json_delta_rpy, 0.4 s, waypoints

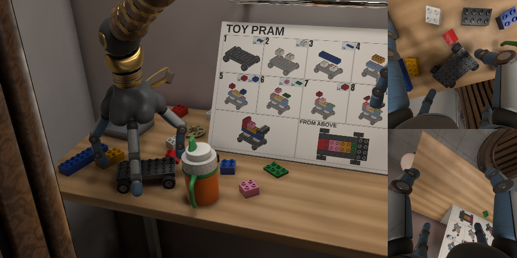R 603 -335 220, 0 0 -100, 0 100 0, 195, tips 0 -110 179, 109 0 179, 0 109 179, -109 0 179. L 428 219 64, 4 3 -100, 64 -77 0, 144, tips 0 82 179, 146 0 157, 0 -82 179, -146 0 158. Base. Camera -314 -594 716, 66 58 -48, 62 -78 -10

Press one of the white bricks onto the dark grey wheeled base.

{"right": {"position": {"x": 0.0, "y": -0.1, "z": 0.3}}, "left": {"position": {"x": 0.2, "y": 0.3, "z": 4.0}, "rotation": {"roll": 0.0, "pitch": 0.0, "yaw": 0.1}, "grip": 0.71, "thumb": {"thumb_x": 0.0, "thumb_y": -4.0, "thumb_z": 0.0}, "index": {"index_x": 0.1, "index_y": 0.0, "index_z": -0.1}, "middle": {"middle_x": 0.0, "middle_y": 4.0, "middle_z": 0.0}, "ring": {"ring_x": 0.6, "ring_y": 0.0, "ring_z": 0.1}}}
